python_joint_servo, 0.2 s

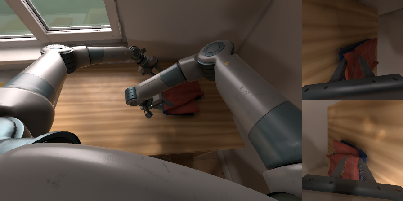R joints 81 -14 -125 93 -107 103 93, 477 9 65, 35 -61 -71, -24 68 -70, 44. L joints 66 36 -91 79 -68 39 -141, 683 81 65, 12 -69 -71, 24 -67 70, 44. Torso joints 762. Base. Camera 122 20 711, 49 13 -86, 25 -97 0
right.servo_j([1.408, -0.251, -2.179, 1.631, -1.867, 1.800, 1.616])
right.gripper.move(0.044)
left.servo_j([1.153, 0.625, -1.593, 1.374, -1.187, 0.682, -2.457])
left.gripper.move(0.044)
torso.move(0.762)
base.move(0.000, 0.000, 0.000)

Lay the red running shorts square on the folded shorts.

right.servo_j([1.409, -0.249, -2.174, 1.633, -1.867, 1.796, 1.615])
left.servo_j([1.160, 0.625, -1.598, 1.375, -1.191, 0.687, -2.447])
